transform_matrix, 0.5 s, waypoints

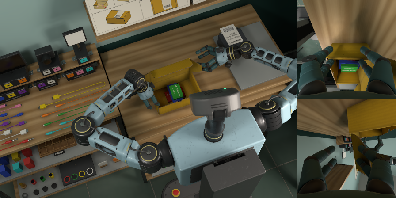R 506 -153 960, 33 88 -35, -92 38 8, 51, tips 18 -34 131, 19 34 131, -19 34 131, -19 -34 131. L 428 121 906, 0 -26 -97, 100 0 0, 63, tips 19 40 131, 19 -39 131, -19 -40 132, -19 41 131. Base. Camera -409 298 2504, 46 -9 -88, -33 -94 -8
right matrix: -0.203 -0.921 0.331 0.506 -0.291 0.380 0.878 -0.153 -0.935 0.081 -0.345 0.960; gripper: 0.051; thumb: 0.018 -0.034 0.131; index: 0.019 0.034 0.131; middle: -0.019 0.034 0.131; ring: -0.019 -0.034 0.131
left matrix: -0.003 1.000 0.000 0.428 0.967 0.002 -0.256 0.121 -0.256 -0.001 -0.967 0.906; gripper: 0.063; thumb: 0.019 0.040 0.131; index: 0.019 -0.039 0.131; middle: -0.019 -0.040 0.132; ring: -0.019 0.041 0.131
base: 0.000 0.000 0.000

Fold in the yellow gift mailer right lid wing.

right matrix: -0.063 -0.993 0.095 0.502 -0.343 0.111 0.933 -0.124 -0.937 0.026 -0.348 0.961; gripper: 0.052; thumb: 0.018 -0.033 0.131; middle: -0.019 0.037 0.132
left matrix: -0.004 1.000 0.002 0.428 0.970 0.004 -0.243 0.121 -0.243 0.001 -0.970 0.898; index: 0.019 -0.040 0.131; middle: -0.019 -0.043 0.133; ring: -0.019 0.045 0.132
